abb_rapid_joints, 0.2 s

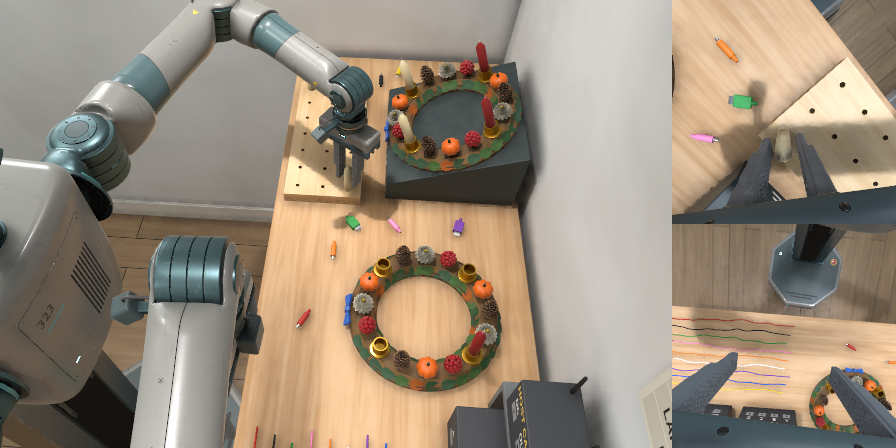R joints 114 30 -73 119 -56 104 -83, 412 -101 377, 0 0 -100, 0 100 0, 128. L joints 91 80 -98 113 -93 84 -86, 480 500 72, 0 0 -100, -87 49 0, 33. Torso joints 737. Base. Camera 578 -341 1091, -9 57 -82, 99 14 -1
T_ROB_R: MoveAbsJ [114.3,30.0,-72.6,119.2,-56.3,103.6,-83.4], vmax, fine, tool0;
T_ROB_R: g_MoveTo 128.0;
T_ROB_L: MoveAbsJ [91.1,79.6,-97.7,112.9,-92.5,83.9,-86.0], vmax, fine, tool0;
T_ROB_L: g_MoveTo 33.1;
Set_torso [737.1];
Set_base [0.0,0.0,0.0];

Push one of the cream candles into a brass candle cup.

T_ROB_R: MoveAbsJ [114.4,30.0,-72.6,119.1,-56.3,103.7,-83.4], vmax, fine, tool0;
T_ROB_L: MoveAbsJ [91.2,79.6,-98.0,112.9,-92.7,83.5,-86.0], vmax, fine, tool0;
Set_base [-0.2,0.2,0.0];
